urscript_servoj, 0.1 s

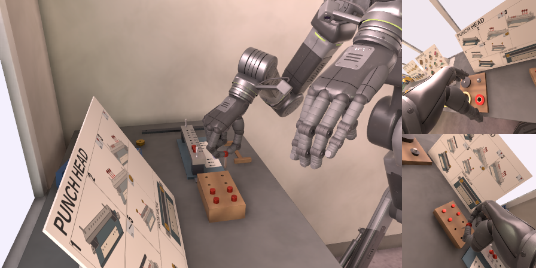R joints -1 32 -5 133 21 -89 25, 368 -260 104, 1 0 -100, 100 0 1, 2, tips 18 34 107, 18 57 109, 6 44 65, -10 41 57, -22 41 52. L joints 91 25 -86 120 56 -96 92, 413 26 258, 0 0 -100, -100 0 0, 96, tips 15 12 123, 21 -106 124, 4 -106 125, -13 -107 122, -28 -104 102. Torso joints 368. Base. Camera 810 281 462, -53 -75 -40, -82 58 -1
servoj([-0.0114, 0.5572, -0.0945, 2.3281, 0.3597, -1.5543, 0.4345]) # right
rq_move(251) # right
set_thumb([0.018, 0.034, 0.107]) # right
set_index([0.018, 0.057, 0.109]) # right
set_middle([0.006, 0.044, 0.065]) # right
set_ring([-0.010, 0.041, 0.057]) # right
set_little([-0.022, 0.041, 0.052]) # right
servoj([1.5917, 0.4370, -1.5048, 2.0968, 0.9759, -1.6708, 1.6098]) # left
rq_move(0) # left
set_thumb([0.015, 0.012, 0.123]) # left
set_index([0.021, -0.106, 0.124]) # left
set_middle([0.004, -0.106, 0.125]) # left
set_ring([-0.013, -0.107, 0.122]) # left
set_little([-0.028, -0.104, 0.102]) # left
set_torso([0.368])
set_base([0.000, 0.000, 0.0000])

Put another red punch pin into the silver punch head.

servoj([-0.0259, 0.6026, 0.0403, 2.3594, 0.4297, -1.6242, 0.4658]) # right
rq_move(254) # right
set_thumb([0.019, 0.043, 0.102]) # right
set_index([0.020, 0.047, 0.102]) # right
set_middle([0.006, 0.044, 0.063]) # right
set_ring([-0.010, 0.042, 0.055]) # right
set_little([-0.022, 0.041, 0.051]) # right
set_base([0.000, 0.000, 0.0002])
